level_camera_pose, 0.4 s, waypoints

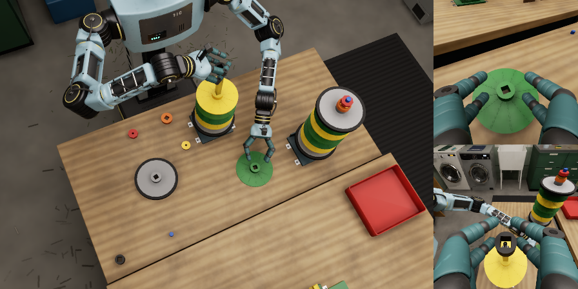R 110 1113 700, 77 50 40, 46 0 -89, 15, tips 19 -17 129, 19 14 128, -19 23 131, -19 -23 131. L 284 1518 543, -7 50 -86, -100 0 7, 53, tips 19 35 131, 19 -34 131, -19 -34 131, -19 34 131. Base. Camera 1589, 8 93 36, 100 -8 0
R527778425577550540546500411015t500500500i500500500m500500500r500500500 L571880386493550414400500507053t500500500i500500500m500500500r500500500 B500500500

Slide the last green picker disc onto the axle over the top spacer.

R529785426576551540546500411015m500491498r500509497 L571886379494550413400500507053
